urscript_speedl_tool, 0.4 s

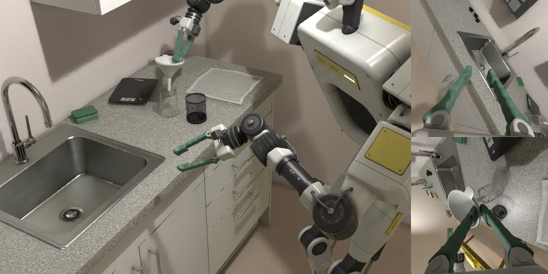R -151 963 2049, -37 72 -59, 37 69 62, 2. L -114 993 1406, -91 42 3, -20 -49 85, 39. Camera 1171, -2 55 84, 100 4 0

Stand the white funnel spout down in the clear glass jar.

speedl(in_tool([-0.001, 0.038, 0.124, -0.45, 0.03, -0.04]), a=5) # right
rq_move(254) # right
speedl(in_tool([0.000, 0.000, 0.000, 0.00, 0.00, 0.00]), a=5) # left
rq_move(175) # left
